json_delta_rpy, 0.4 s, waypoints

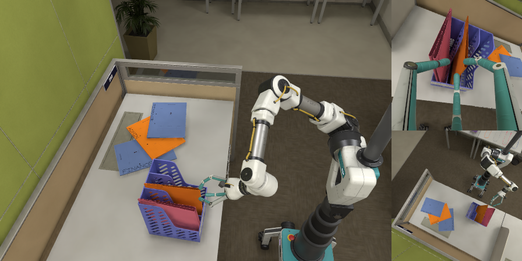R 593 135 380, 76 -13 -63, -23 -97 -8, 35, tips 0 -24 199, 21 12 200, -21 12 199. Base. Camera 481 747 1452, 14 -66 -74, -99 -16 -4

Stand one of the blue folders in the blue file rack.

{"arm": {"position": {"x": 9.6, "y": -93.7, "z": 19.3}, "rotation": {"roll": -5.8, "pitch": 17.1, "yaw": 4.4}, "grip": 0.22, "thumb": {"thumb_x": 0.0, "thumb_y": -1.9, "thumb_z": 0.0}, "index": {"index_x": 1.7, "index_y": 1.2, "index_z": 0.0}, "middle": {"middle_x": -2.2, "middle_y": 1.1, "middle_z": 0.0}}, "base": {"forward": 0.0, "left": -0.2, "turn_left": 0.0}}
